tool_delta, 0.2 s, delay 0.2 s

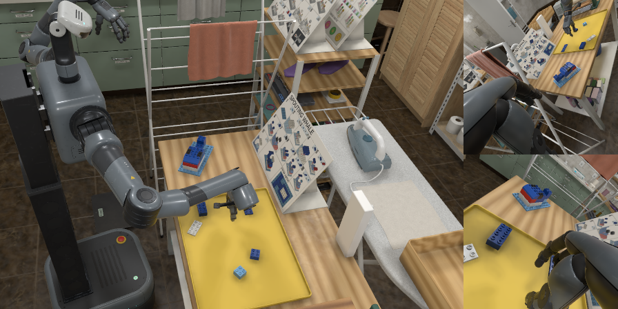R 88 1244 1038, -1 100 1, -9 -1 100, 25, tips 17 18 124, 26 75 125, 6 44 75, -13 40 67. L -435 925 1671, 0 100 0, -93 0 38, 96, tips 17 13 122, 29 -106 123, 6 -107 125, -18 -107 121. Base. Camera 2129, 5 68 73, 100 -7 0

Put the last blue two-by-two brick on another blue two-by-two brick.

R452414505501499533499t500500500i500500500m500500500r500500500 L500500500 B500500500
